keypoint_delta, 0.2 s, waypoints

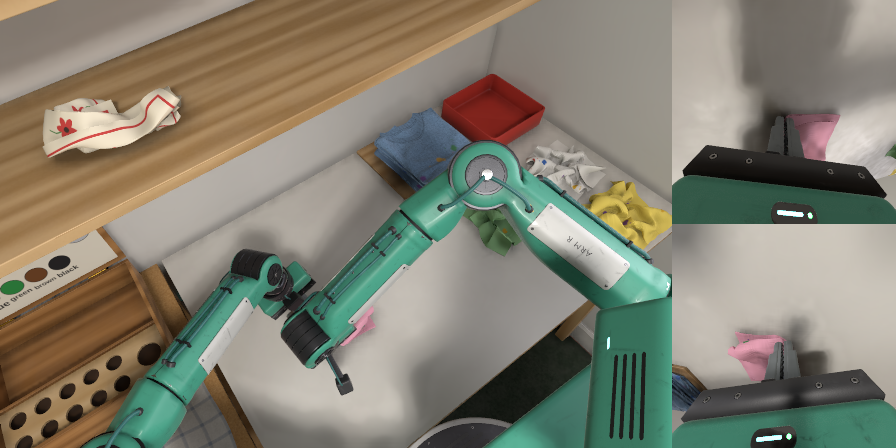R -59 913 356, 16 93 32, -76 32 -56, 2. L -126 913 440, 31 94 12, 76 -32 57, 3. Base. Camera 938, -5 81 58, 100 7 0

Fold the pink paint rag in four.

R499499499510495508489504492 L498500500510496507490505492 B500500500
